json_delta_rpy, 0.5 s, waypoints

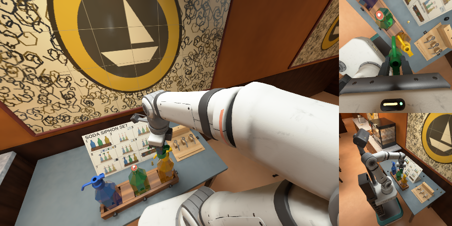R 298 77 1139, 1 -1 -100, 89 -46 2, 27. Base. Camera 5 126 1578, 73 -21 -65, -28 -96 0

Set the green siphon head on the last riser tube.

{"arm": {"position": {"x": -27.6, "y": 122.8, "z": -54.4}, "rotation": {"roll": 0.6, "pitch": 0.1, "yaw": 36.2}, "grip": 0.16}, "base": {"forward": -0.1, "left": 0.0, "turn_left": 0.0}}
